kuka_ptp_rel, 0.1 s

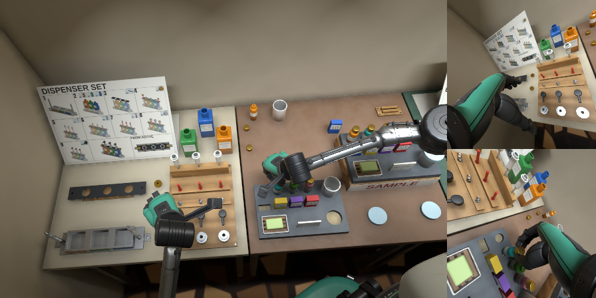R joints 104 23 -108 96 68 -73 74, 517 -30 113, -17 -14 -97, 98 2 -18, 15, tips 15 31 124, 24 59 125, 6 63 125, -10 43 57, -22 42 51. L joints 78 69 -59 109 65 -76 38, 538 296 241, 1 1 -100, -100 0 -1, 96, tips 15 12 123, 21 -106 124, 4 -106 125, -13 -107 122, -28 -104 102. Torso joints 269. Base. Camera 216 294 1056, 45 -22 -87, -53 -84 -6

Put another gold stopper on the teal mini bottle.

R: PTP_REL {A1 -0.20, A2 0.01, A3 -0.13, A4 0.17, A5 -0.29, A6 0.07, A7 0.28}
R: GRIP(0.0)
R: SET_little({little_x 0.1, little_y -1.0, little_z 0.2})
L: PTP_REL {A1 -0.03, A2 0.06, A3 0.01, A4 -0.01, A5 0.04, A6 0.06, A7 -0.04}
